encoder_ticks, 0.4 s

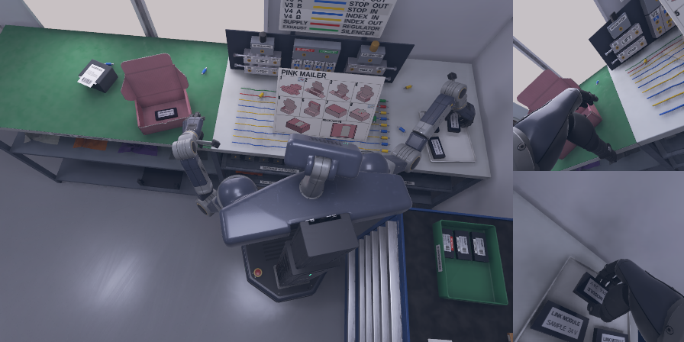R joints 69 65 -22 53 -9 -91 50, 330 -774 928, 0 -1 -100, -28 -96 1, 41, tips 15 20 124, 21 76 125, 4 75 126, -13 74 122, -28 72 109. L joints 49 34 -15 122 44 -104 -13, 448 309 990, 26 -6 -96, -94 20 -26, 96, tips 14 12 123, 21 -106 124, 4 -106 125, -12 -107 122, -28 -103 103. Torso joints 521. Base. Camera -237 201 2140, 38 -6 -92, -19 -98 -1
2830,2783,1801,2647,1944,1017,2616,41,15,20,124,21,76,125,4,75,126,-13,74,122,-28,72,109,2602,2435,1879,3434,2550,862,1896,96,14,12,123,21,-106,124,4,-106,125,-12,-107,122,-28,-103,103,521,0,0,2048

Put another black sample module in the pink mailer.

2960,2621,1787,3029,1934,925,2464,26,16,47,117,21,61,122,4,68,124,-13,69,121,-28,72,109,2602,2435,1878,3433,2550,862,1896,96,15,11,123,21,-106,124,4,-106,125,-13,-107,122,-28,-104,102,521,0,0,2048
